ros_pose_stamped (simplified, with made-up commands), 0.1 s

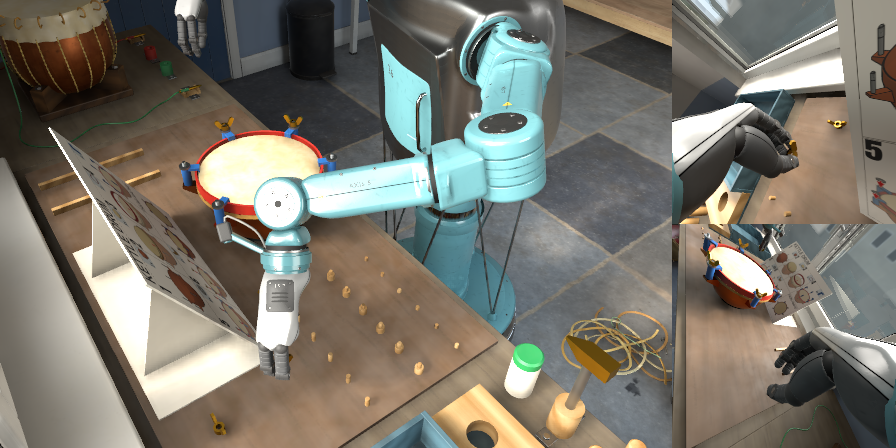R 501 -330 212, 0 0 -100, 62 78 0, 26, tips 15 26 125, 24 67 126, 6 67 125. L 608 466 114, 0 0 -100, -40 -92 0, 8, tips 15 -33 124, 24 -57 125, 6 -55 125. Base. Camera 727 934 790, -30 -68 -67, -91 41 -1
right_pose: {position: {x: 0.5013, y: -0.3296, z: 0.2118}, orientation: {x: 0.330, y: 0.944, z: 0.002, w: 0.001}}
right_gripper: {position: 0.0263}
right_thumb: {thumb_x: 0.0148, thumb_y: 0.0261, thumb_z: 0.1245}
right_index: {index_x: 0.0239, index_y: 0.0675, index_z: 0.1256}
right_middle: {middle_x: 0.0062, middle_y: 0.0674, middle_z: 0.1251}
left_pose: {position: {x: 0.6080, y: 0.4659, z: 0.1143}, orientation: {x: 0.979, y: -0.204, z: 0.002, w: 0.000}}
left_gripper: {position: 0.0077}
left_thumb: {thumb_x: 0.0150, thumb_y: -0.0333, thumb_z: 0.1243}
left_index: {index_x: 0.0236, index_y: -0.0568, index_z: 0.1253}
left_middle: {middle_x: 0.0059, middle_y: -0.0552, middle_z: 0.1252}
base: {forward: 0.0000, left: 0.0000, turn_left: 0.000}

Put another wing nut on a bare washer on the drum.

right_pose: {position: {x: 0.5016, y: -0.3296, z: 0.2114}, orientation: {x: 0.330, y: 0.944, z: 0.002, w: 0.001}}
right_gripper: {position: 0.0266}
right_thumb: {thumb_x: 0.0147, thumb_y: 0.0265, thumb_z: 0.1245}
right_index: {index_x: 0.0239, index_y: 0.0673, index_z: 0.1256}
right_middle: {middle_x: 0.0054, middle_y: 0.0677, middle_z: 0.1256}
left_pose: {position: {x: 0.6087, y: 0.4151, z: 0.1490}, orientation: {x: 0.978, y: -0.207, z: -0.001, w: 0.000}}
left_gripper: {position: 0.0000}
left_thumb: {thumb_x: 0.0158, thumb_y: -0.0414, thumb_z: 0.1220}
left_index: {index_x: 0.0226, index_y: -0.0519, index_z: 0.1236}
left_middle: {middle_x: 0.0057, middle_y: -0.0516, middle_z: 0.1236}
base: {forward: 0.0000, left: -0.0001, turn_left: 0.000}
